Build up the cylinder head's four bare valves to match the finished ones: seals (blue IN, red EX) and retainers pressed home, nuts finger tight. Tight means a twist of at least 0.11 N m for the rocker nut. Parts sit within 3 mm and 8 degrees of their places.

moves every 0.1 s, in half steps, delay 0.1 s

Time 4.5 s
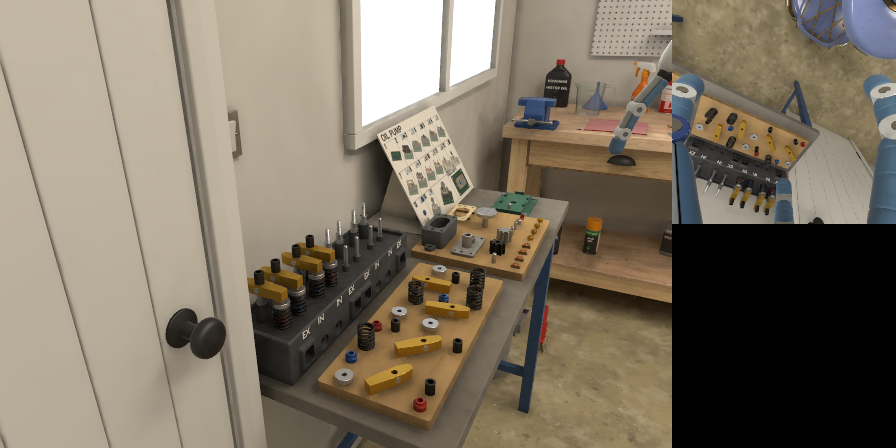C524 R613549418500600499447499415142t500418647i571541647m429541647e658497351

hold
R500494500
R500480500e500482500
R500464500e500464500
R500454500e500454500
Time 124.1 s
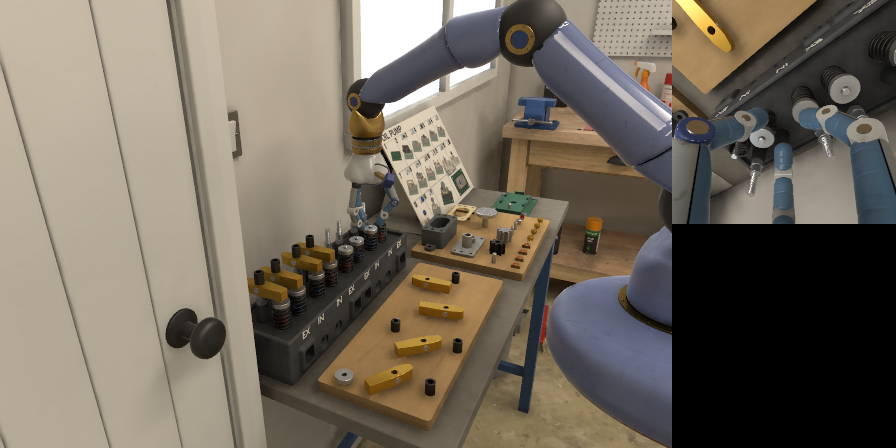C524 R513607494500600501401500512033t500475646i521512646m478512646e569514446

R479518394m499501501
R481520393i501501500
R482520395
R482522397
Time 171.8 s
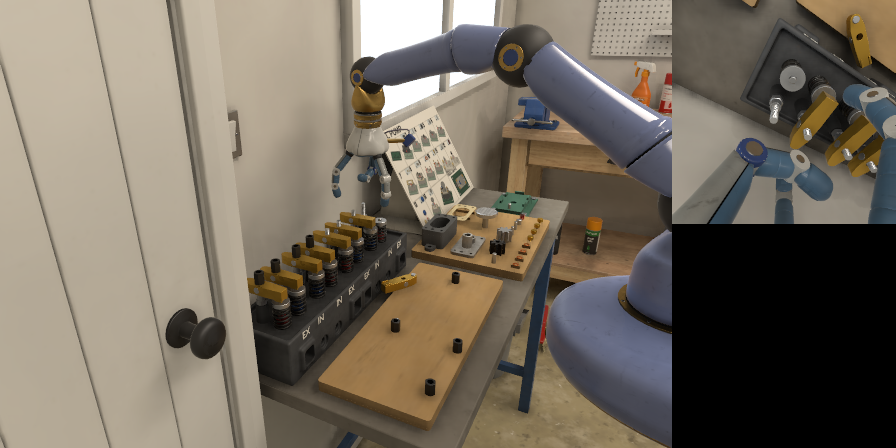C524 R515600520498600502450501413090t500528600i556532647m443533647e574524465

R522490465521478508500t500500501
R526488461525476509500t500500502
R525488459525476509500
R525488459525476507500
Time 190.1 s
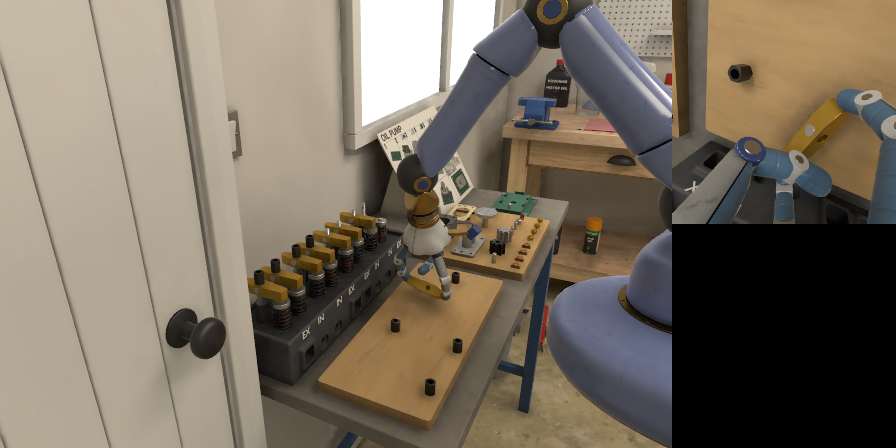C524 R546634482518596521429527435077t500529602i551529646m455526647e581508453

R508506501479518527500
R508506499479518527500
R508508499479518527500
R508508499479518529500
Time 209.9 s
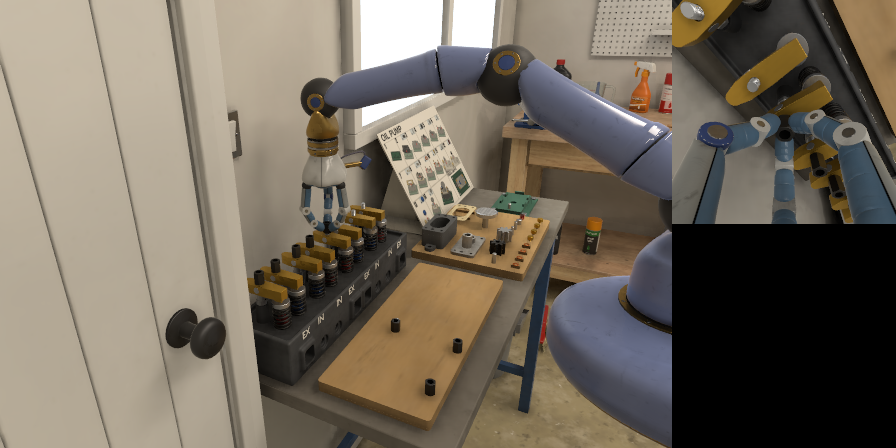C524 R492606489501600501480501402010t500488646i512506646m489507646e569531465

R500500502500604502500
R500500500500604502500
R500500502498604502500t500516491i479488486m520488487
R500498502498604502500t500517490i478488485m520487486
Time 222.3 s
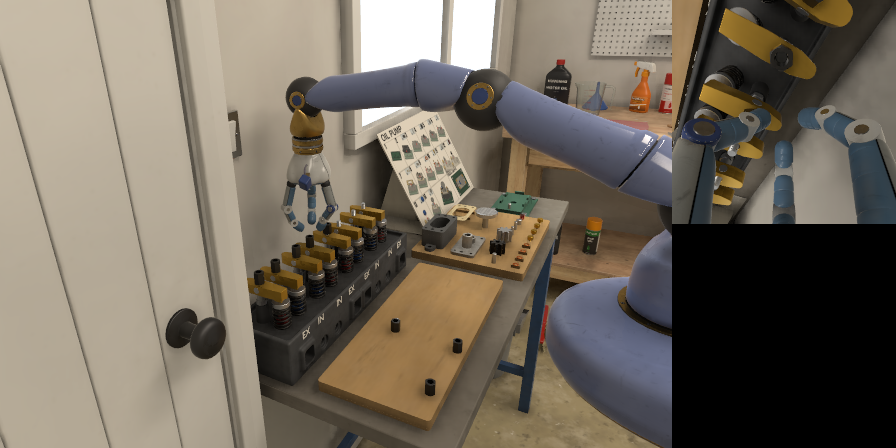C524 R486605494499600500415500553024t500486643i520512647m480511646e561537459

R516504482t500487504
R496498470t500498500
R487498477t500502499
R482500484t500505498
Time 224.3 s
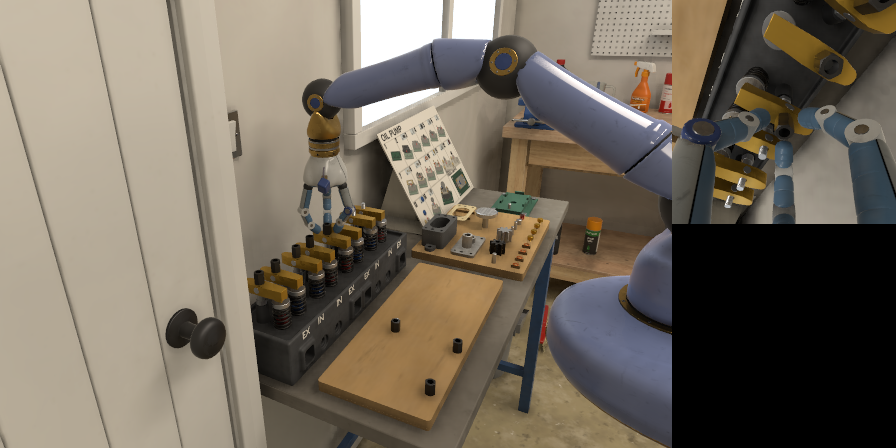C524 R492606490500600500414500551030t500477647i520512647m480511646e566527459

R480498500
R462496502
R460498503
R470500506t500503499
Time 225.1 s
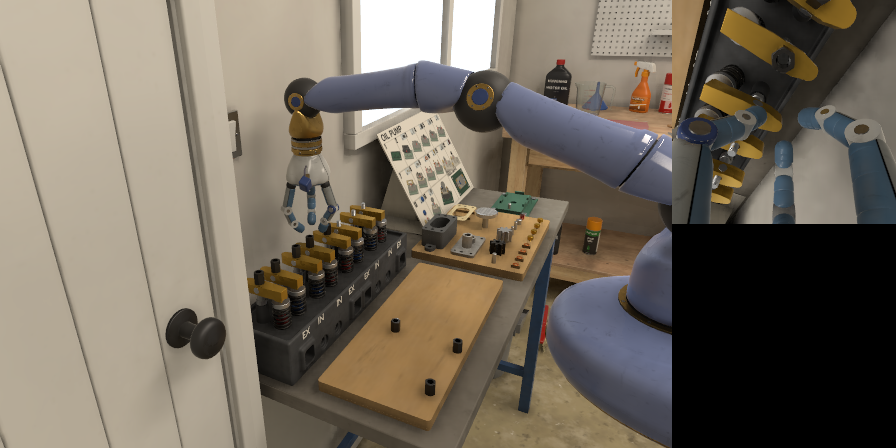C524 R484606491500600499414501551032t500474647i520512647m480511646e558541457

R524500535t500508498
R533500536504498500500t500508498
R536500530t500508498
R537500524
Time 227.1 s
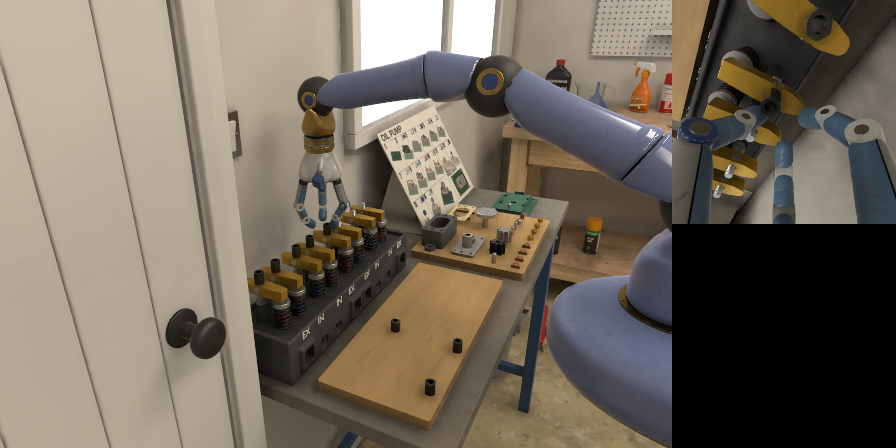C524 R490606495500600500414500552032t500473648i520512647m480511646e563534460

R511500471t500502499
R505500489
Rt500501500
hold
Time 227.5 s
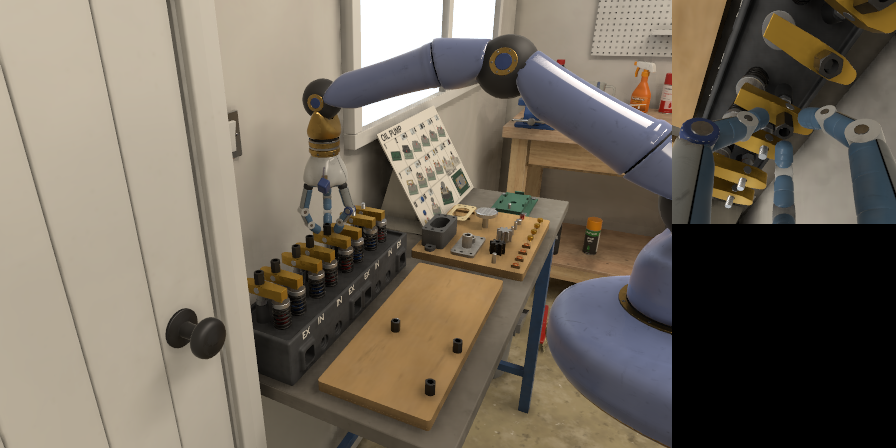C524 R492606490500600501414500552030t500476647i520512647m480511646e566527458

R500498498500496500500t500502500i498499500m502499500
R500498500500472500500t500508500i493496500m507496500
R500500500500448500500t500505500i497498500m503498500
R500500500500436500500t500510496i488493494m512493494
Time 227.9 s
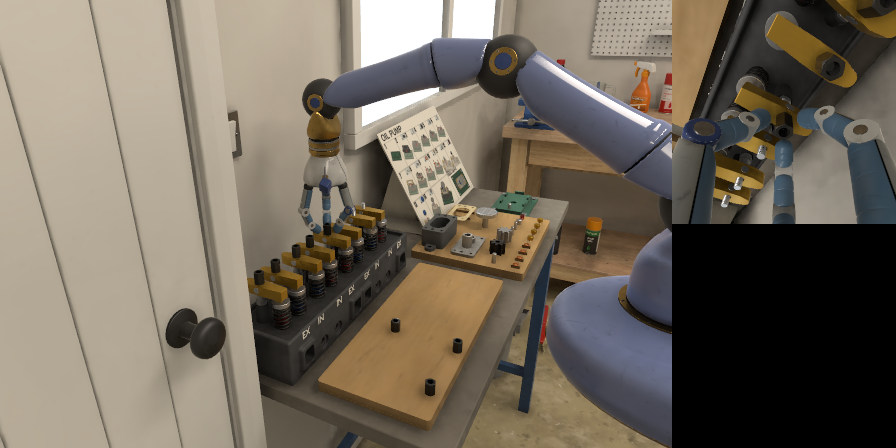C524 R492606490500600500410500544026t500479647i518511647m482510646e566527459

R500500500500438500500t500502500i498499500m501499500
R500500500500460500500t500504501i497499501m502499501
Rt500506498i492495496m507496497
Rt500519489i476486483m523487484
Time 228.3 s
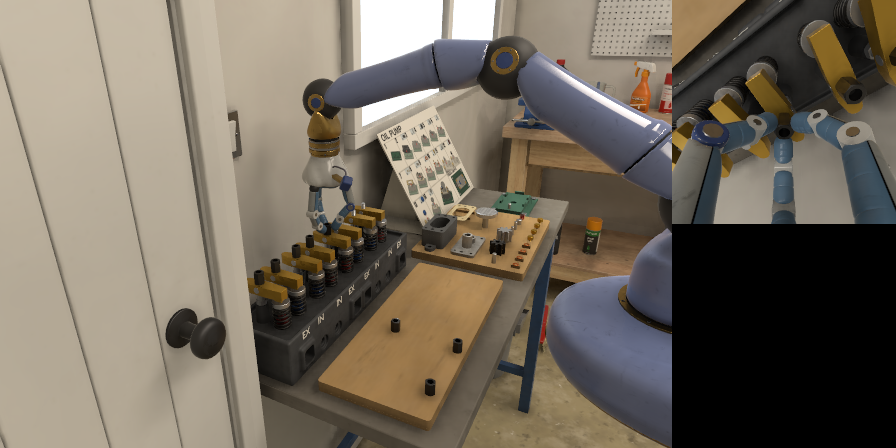C524 R492606490500600500400500506015t500485646i514508646m487507646e567528460

R500500500500506500500t500521485i473484478m526485479
R500498502500542500500t500520487i475485480m524487481
R500496500500580500500t500520487i474484479m524486481e495500495
R500496500500598500500t500521486i472484477m526485479
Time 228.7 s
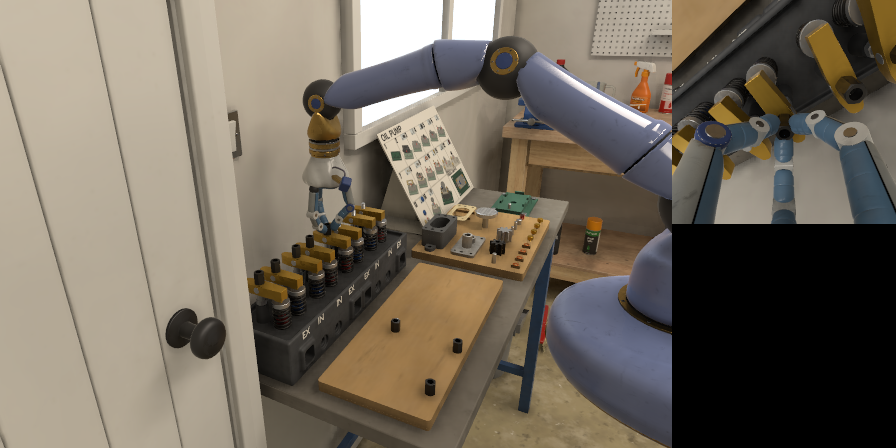C524 R492606490500600500401500517009t500487645i512507645m489506644e567528460

R500496500500602500500t500524483i469482473m529483475
R500496500500602502500t500527480i466480468m532482471
R500496500500602502500t500528480i466480467m533482470
R500496502500602502500
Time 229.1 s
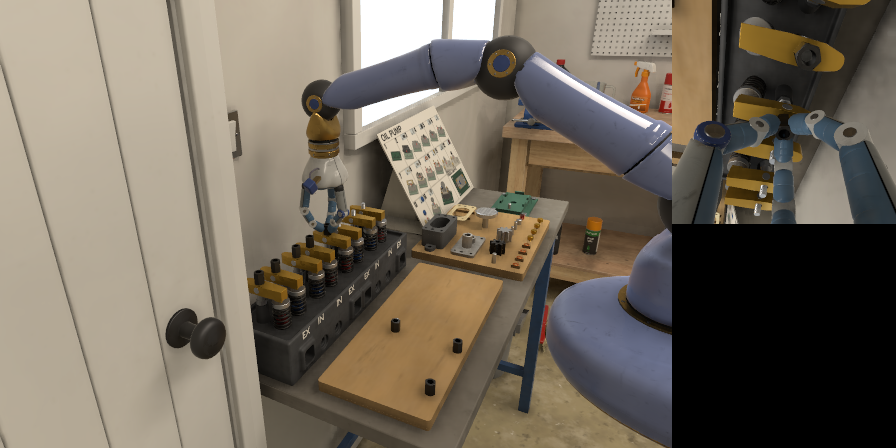C524 R492607490500600500438500579009t500487644i511506644m489506644e565527457

R500496500500602500500t500528480
R500496502500602500500
R500496502500602502500
R500496502500602502500
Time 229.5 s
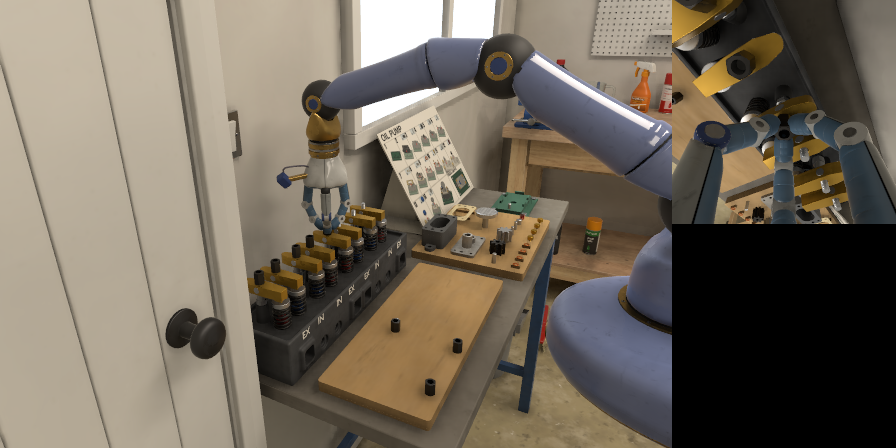C524 R492607490501600500509500600009t500487644i511506644m489506644e563527454

R500496502500602502500
R500496502500602500500
R500496502500596500500m531481471
R498496502500564500500
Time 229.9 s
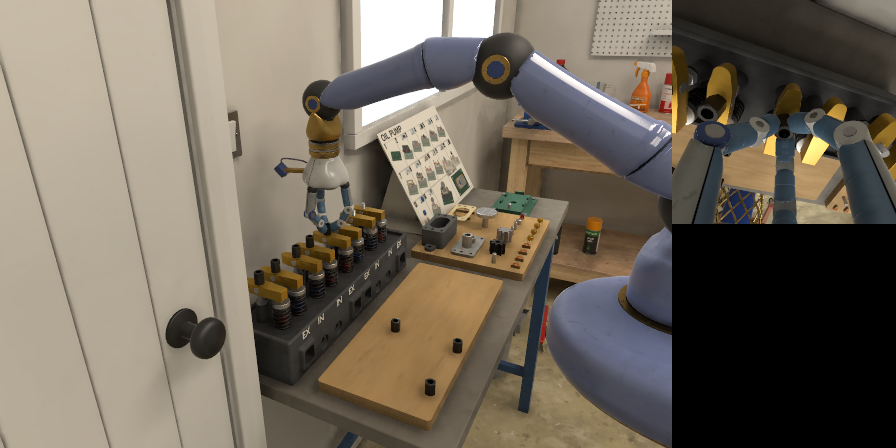C524 R492607489500600500575500567009t500487644i513505644m491507644e562526450

R498496504500530502500i463484467m529478472
R498496504500512502500
R500496504500508500500i462485466m527476472
R500496504502508500500
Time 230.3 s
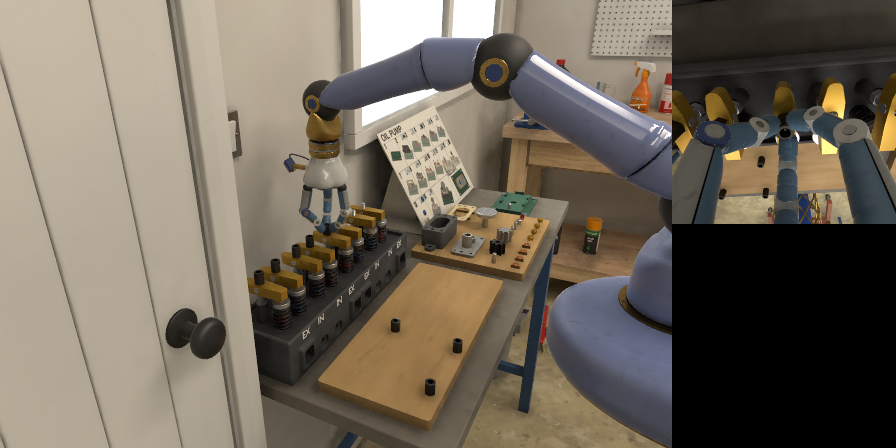C524 R492607489500600500591500541009t500488644i514503644m493509644e561526449

R498496504502508500500
R498496504500508500500t501528480i461486466m526476473
R501496506500508500500
R501496506500508500500
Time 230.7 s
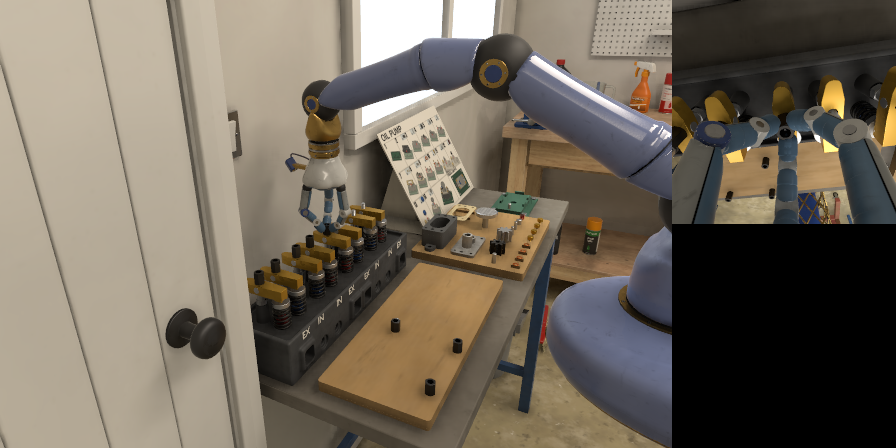C524 R492607489500600500594500535009t500488644i514503644m492509644e561526449

R500496504500510500500t501528480i461487466m526475473
R500496504500510502500
R500496504500508502500t501528480i460487465m525474473
R500496504500508500500
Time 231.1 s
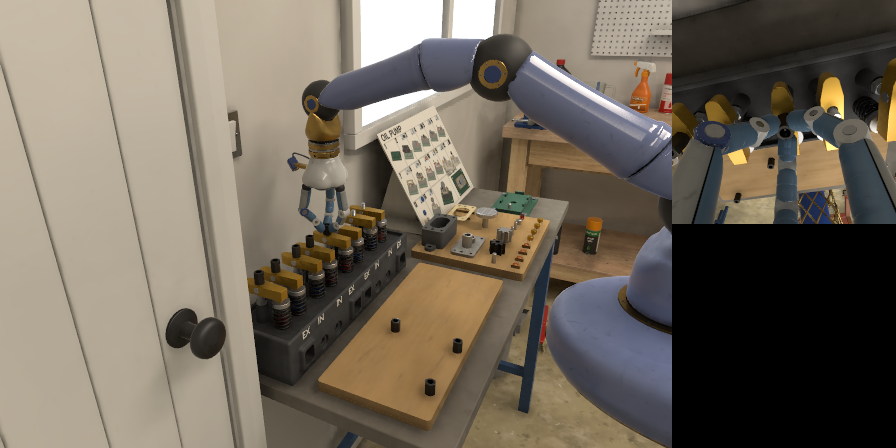C524 R492606489500600500596500529009t500488644i514504644m492508644e561526448

R500496504502510500500
R500496504502510500500t501528479i460488465m525473473
R500496504500508500500t501528480
R500496504500508500500t501528480m524473473
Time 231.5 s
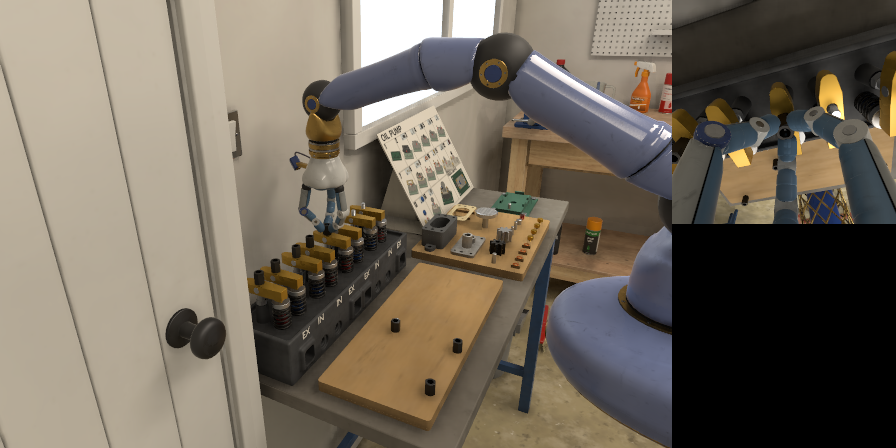C524 R492606489500600500597500523009t500488644i514504644m492508644e560526448

R500496504500508500500t501528480i460488465m524472473
R500496504500506500500t501528479i459489464
Rt502528479
Rt502528479
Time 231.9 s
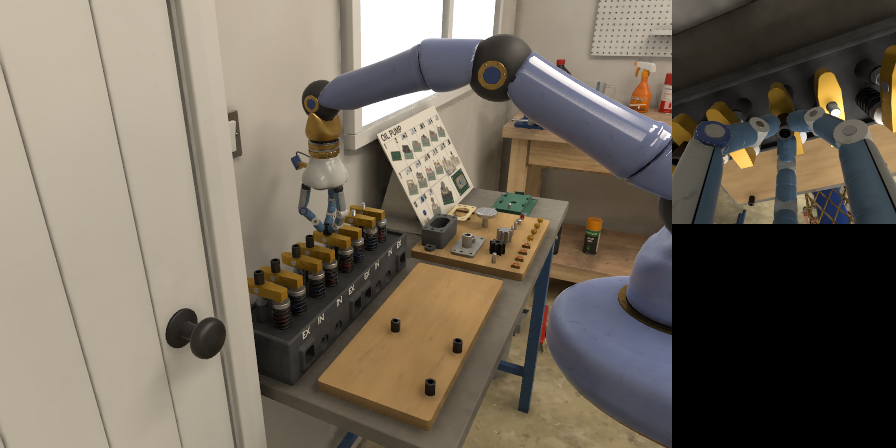C524 R492606489500600500598500519009t500488644i513504644m491508644e560526448

Rt502528479m524471472
Rt501522486i466488473m522478479
Rt500508496i487496494m508492495
Rt500499500i500500501m500501500
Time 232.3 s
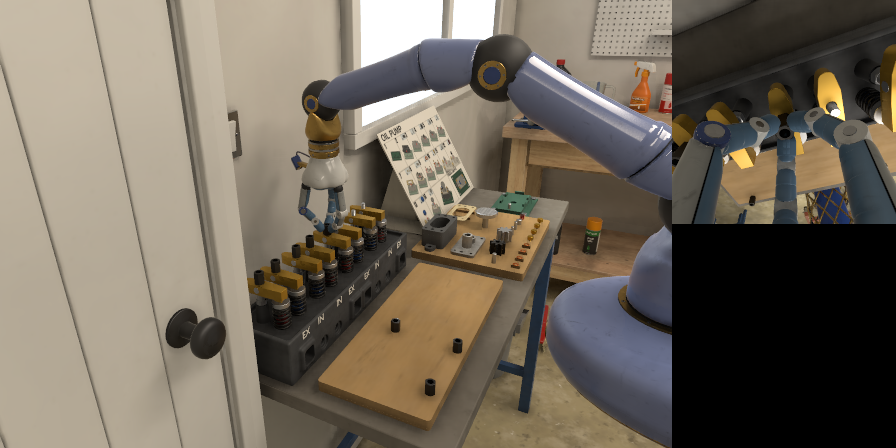C524 R492606489500600500598500518009t500487644i513504644m491508644e560526448

R500496504t500499500i501501500m499500500
Rt500499499i501501499m499500499
Rt500499499i502501499m499500499
Rt500499499
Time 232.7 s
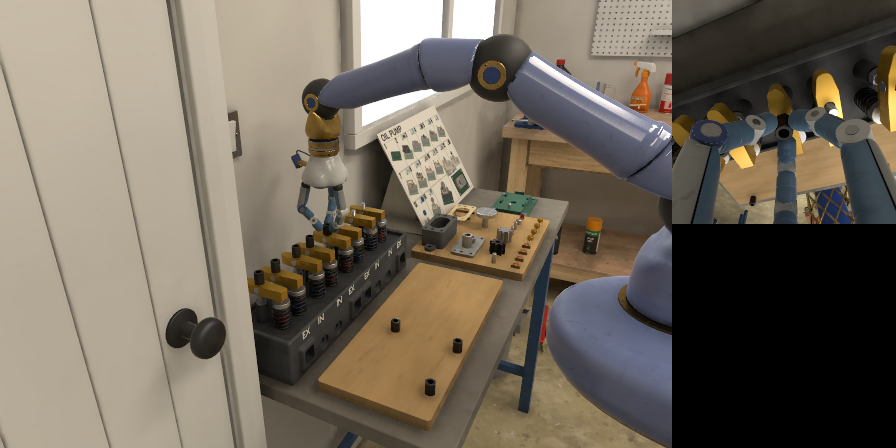C524 R492606490500600500598500518015t500484645i515505645m488510645e560526448

hold
R502498500
R502488500e507494505
R504476498500496500500
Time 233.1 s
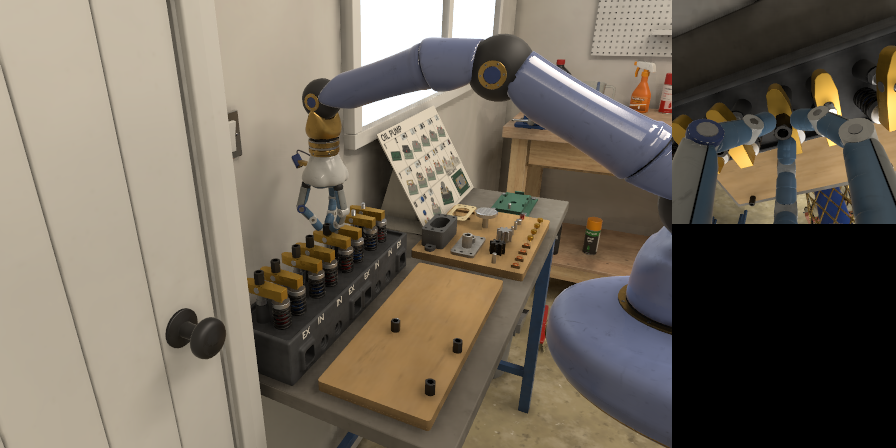C524 R492606490500600500598500518017t500483644i516506645m488510645e560526448

R514468486500480500500
R527468473500460500500t500499501i501502501m497500501
R539482459500444500500t500497501i501503501m496500501
R547502454500434498500t500497502i502504502m495501502
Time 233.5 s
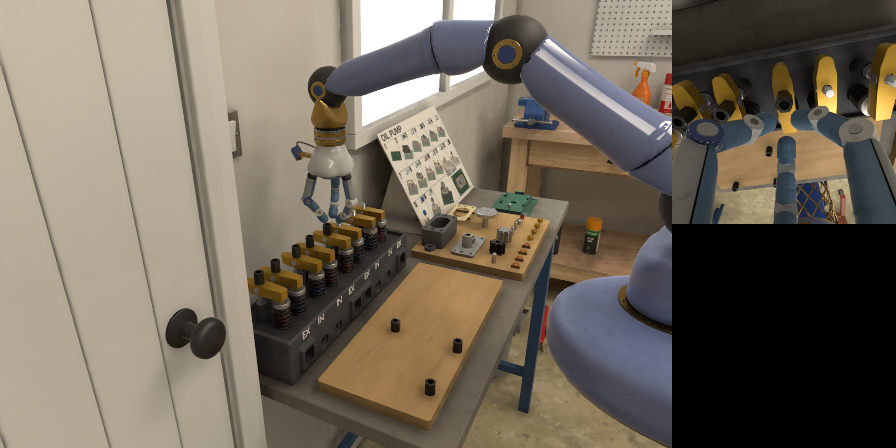C524 R498600485500600500590500543019t500482645i517507645m486510645e567517446

R549514452500430498500t500497501m496501501
R549520452500430498500t500498501
R551522452500430498500i501501500
R550522450500428498500m499500501
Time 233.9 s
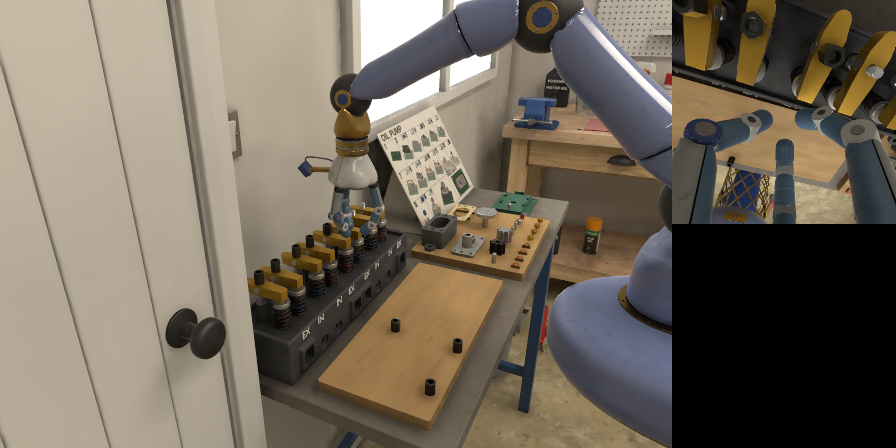C524 R507603475500600500562500578025t500479646i518510647m483511646e573509443

R548522450500428498500
R549522452500430498500
R549522452498430498500
R549522452498430498500e532480500
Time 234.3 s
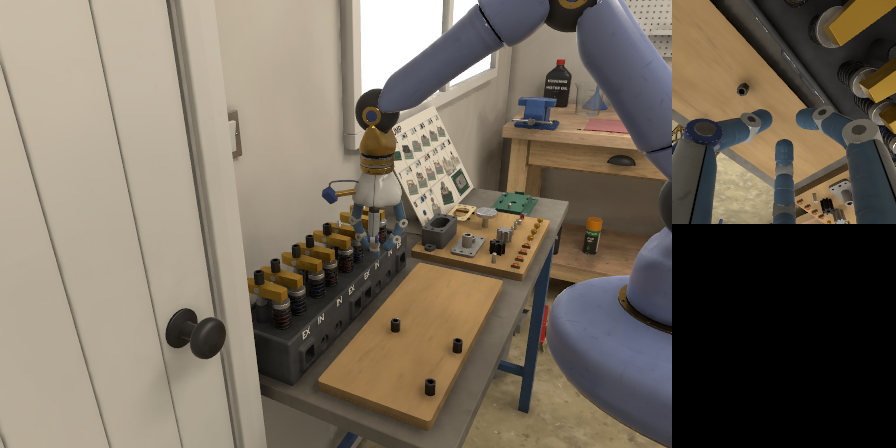C524 R519609464500600501508499600026t500479646i519510646m482511647e582501440

R551524452500430498500e530484500
R551524452500430498500
R549522452498430498500
R549522452498430498500
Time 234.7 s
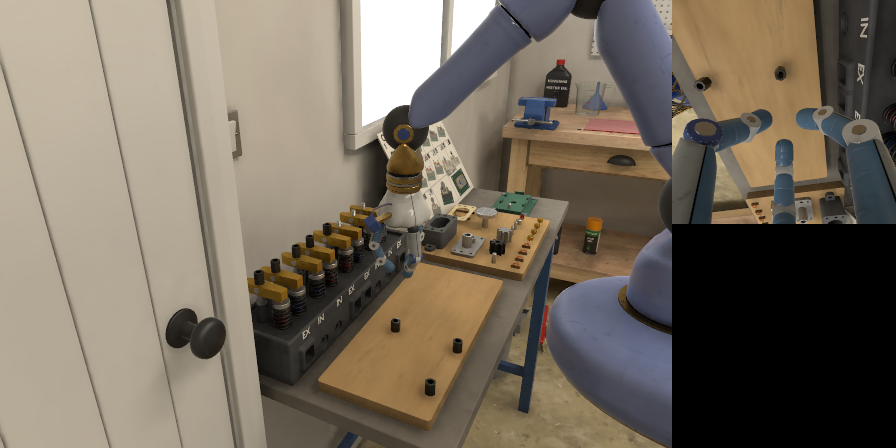C524 R528613455500600501463499593026t500479646i519510646m482511647e587498439

R549524452500430498500
R549524452500430498500
R549524452498430498500
R549526452498432498500
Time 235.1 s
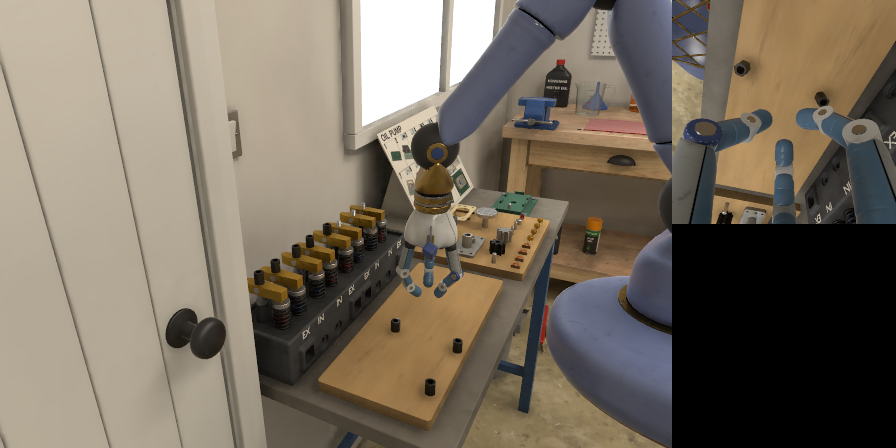C524 R538618444501600501421500562026t500479646i519510646m482511647e592495438

R545530456498436498500
R538530461500444498500
R525526475500462498500
R514522484498480500500
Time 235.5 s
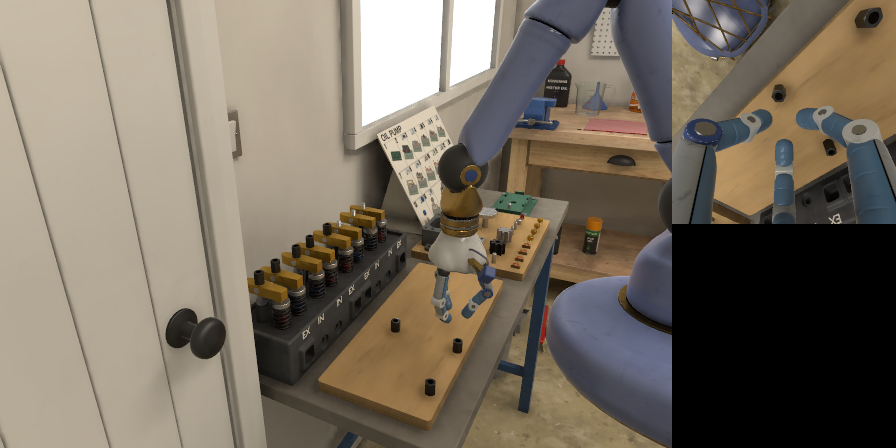C524 R548625435501600501402501519026t500479646i519510646m482511647e592495437

R507512493498492500500
hold
hold
hold
R500514502
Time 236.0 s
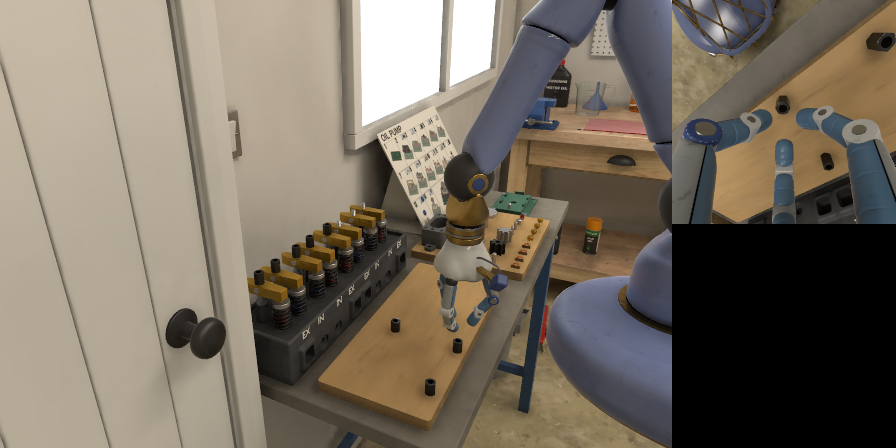C524 R549627434501600500401501516026t500479646i519510646m482511647e592495437

R500528504502502500500
R500542504
R502550502
R502544500
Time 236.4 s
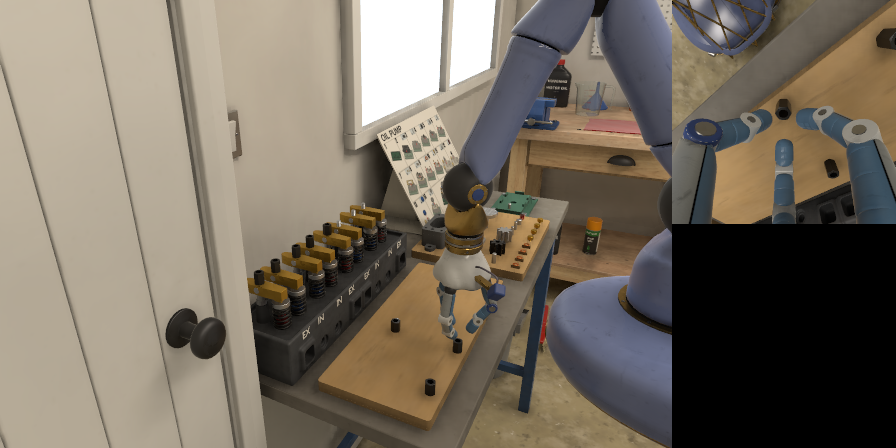C524 R549632435502600501401501517026t500479646i519510646m482511647e587498438

R500530500
R500514500
hold
hold
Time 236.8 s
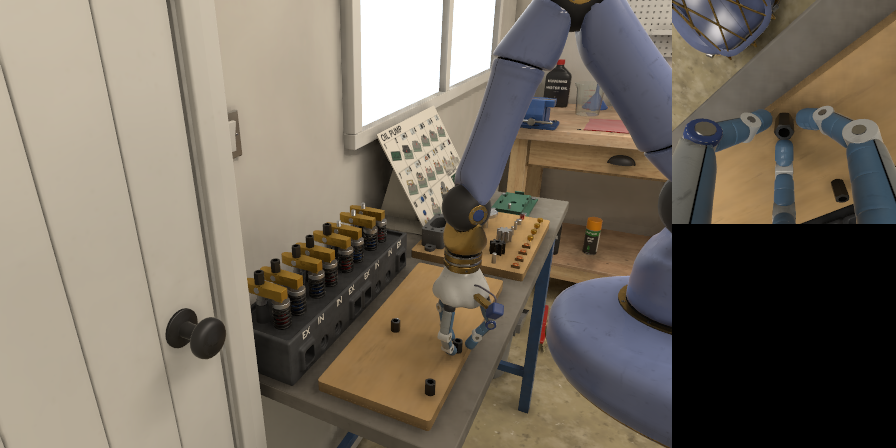C524 R549639435502600501401501517026t500479646i519510646m482511647e580502439

Rt500502500i498499500m503498499
Rt500504500i496498500m505497499
Ri496498500
Rt500504500i496498500m504497500
Rt500504500i496498500m503498500
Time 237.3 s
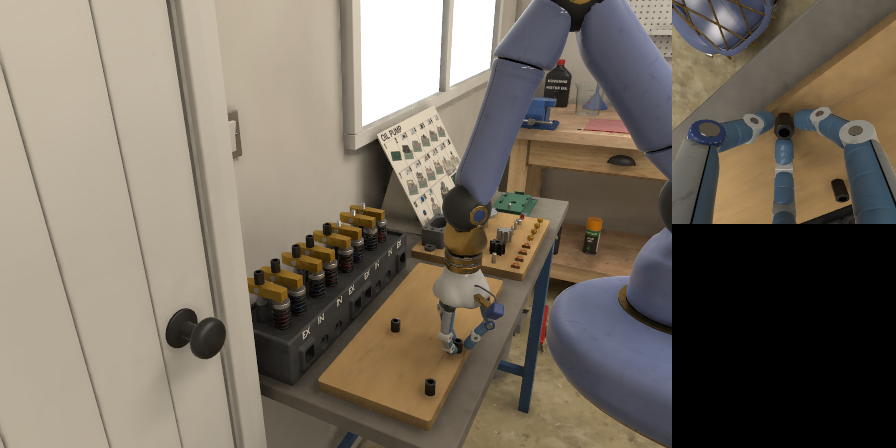C524 R549639435501600501401501517019t500482646i516509647m485509646e580502439

Rt500500501i499500500m500499500
Rt500512494i483490490m516491490
Rt500522487i472484479m527485480
R500498500t500517490i479488485m521488486
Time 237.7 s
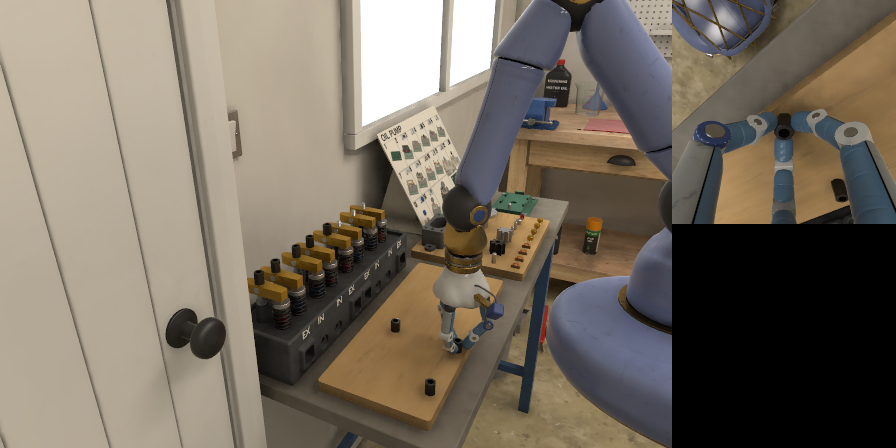C524 R549639435501600501401501517012t500485646i513507646m488506646e580502439

R500486500t500518490i477487484m522488485
R496472504500496500500
R483460524500480500500
R467452544500464500500
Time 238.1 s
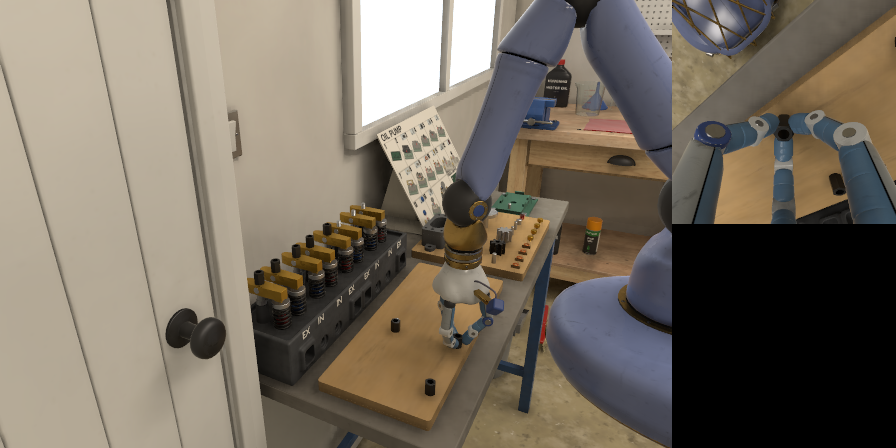C524 R549636435501600501401501515010t500486645i511507645m489506645e583500439

R451448564500448500500t500519489i476486483m523487483e536502552
R442448573500438500500t500521487i474485480m526485480
R437450582500432500500t500524485i471483476m528484477
R435452582500430500500t500525484i470482475m530483475
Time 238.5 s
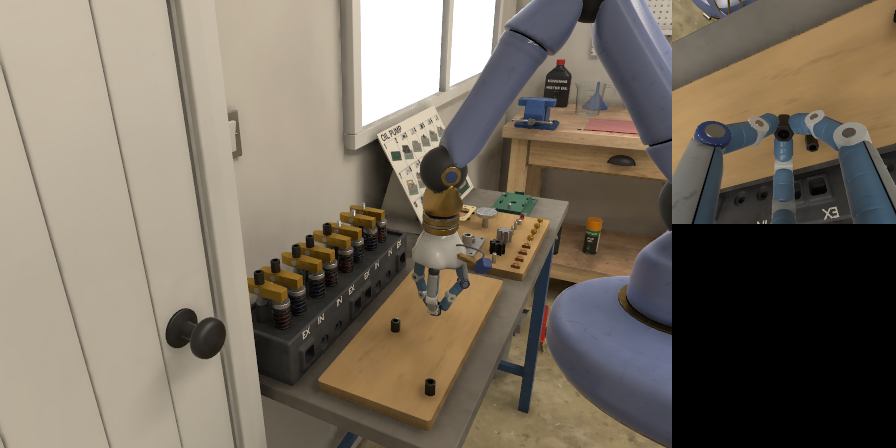C524 R539626447501600501402501480010t500487645i511507645m490506645e591500448

R437454582500430500500i469482474
R437454582500430500500
R435454582502430500500
R435454582502430500500
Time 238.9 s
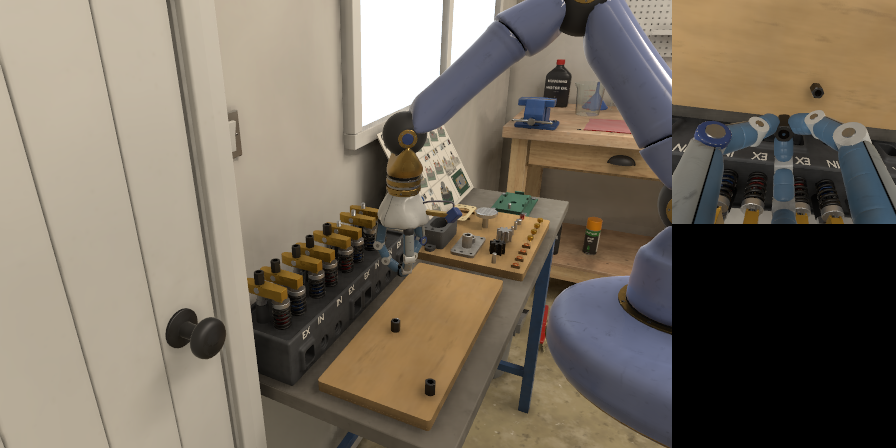C524 R526615464501600500424501434009t500487645i511507645m490506645e592506460

R435454582500430502500
R437456582500432502500
R439458580502434502500i470482475
R438462576502436502500
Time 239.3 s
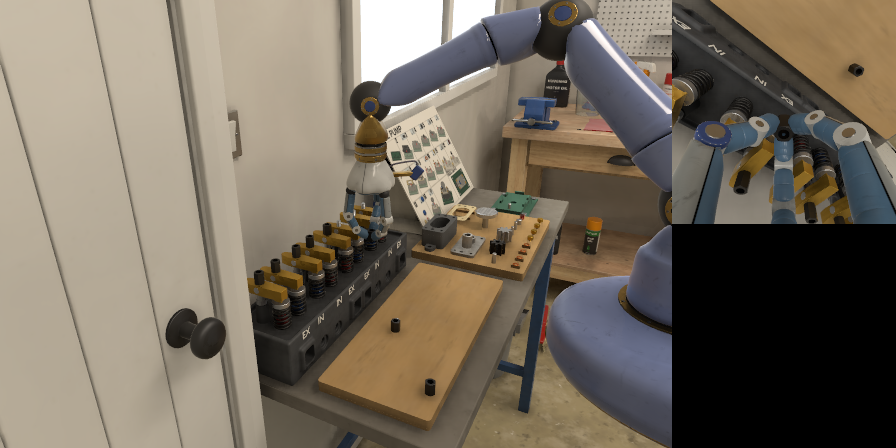C524 R513605482500600499466499406009t500487645i511507645m490506645e588516469

R444470569502440500500
R453480560502448500500
R467494542504464502500
R481504524502478502500
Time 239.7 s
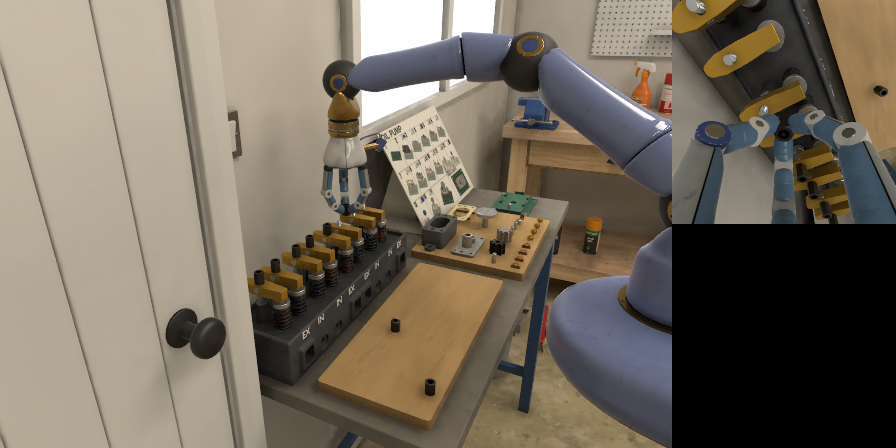C524 R500598497500600499513499401009t500487645i511506645m490506645e577531472

R491506511
hold
R498500500502500500500
hold
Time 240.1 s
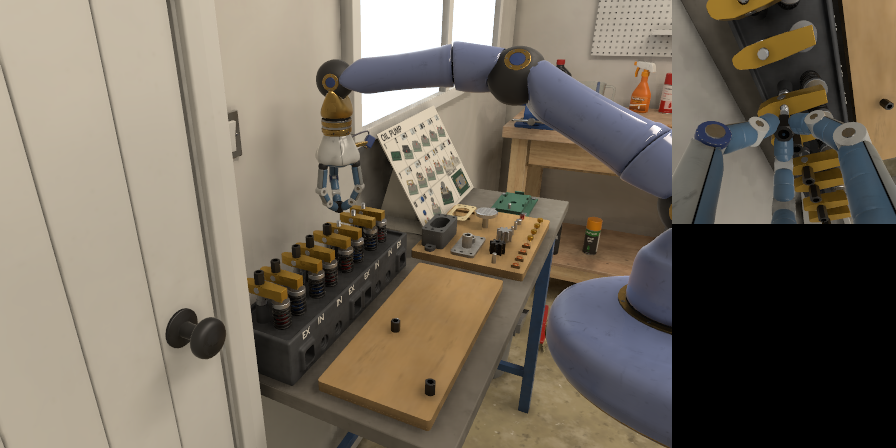C524 R498599500500600499519499402009t500487645i511506645m490506645e575533472

hold
R500508498504500500500m529483476
R500514496506498497500
R498518496506498497500
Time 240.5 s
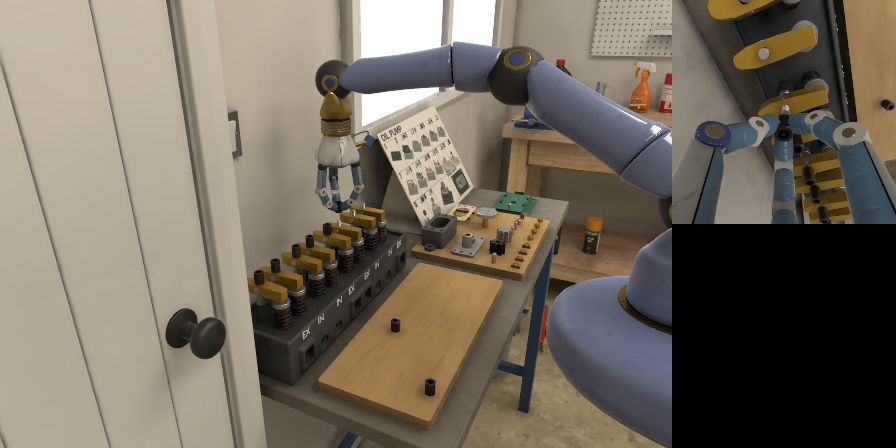C524 R498600500500600501519501402009t500487645i511506645m490506645e575533472

R498520498504500498500
R500520498e498510504
R500516498502500500500e499510508
R500514500e499506506
